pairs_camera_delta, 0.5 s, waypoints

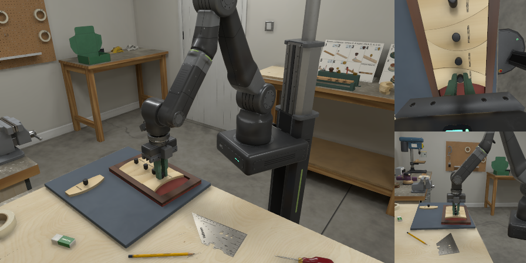R -119 142 993, 2 91 41, 70 -31 65, 14. Camera 594, -2 -91 -41

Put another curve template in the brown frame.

position x=+0 y=+1 z=+1 rotation rx=+0.1 ry=+0.0 rz=+0.0 grip=+13
